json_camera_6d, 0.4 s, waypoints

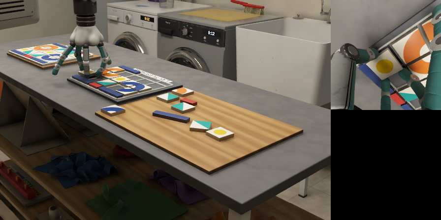R -250 -129 1444, -1 93 36, 65 28 -70, 50, tips 0 -34 147, 102 -33 138, 19 26 147, -20 26 146, -102 -33 138. Base. Camera 436, 1 -93 -36
{"arm": {"position": [-0.250, -0.129, 1.444], "rotation": [0.758, -0.225, 0.612, 0.652, 0.283, -0.704], "gripper": 0.050, "thumb": [0.000, -0.034, 0.147], "index": [0.102, -0.033, 0.138], "middle": [0.019, 0.026, 0.147], "ring": [-0.020, 0.026, 0.146], "little": [-0.102, -0.033, 0.138]}, "base": [0.000, 0.000, 0.000]}

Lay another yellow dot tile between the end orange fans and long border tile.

{"arm": {"position": [-0.250, -0.123, 1.447], "rotation": [0.758, -0.226, 0.611, 0.652, 0.283, -0.704], "gripper": 0.053, "thumb": [0.000, -0.036, 0.147], "index": [0.102, -0.033, 0.138], "middle": [0.020, 0.028, 0.147], "ring": [-0.021, 0.027, 0.147], "little": [-0.102, -0.033, 0.138]}, "base": [0.000, 0.000, 0.000]}
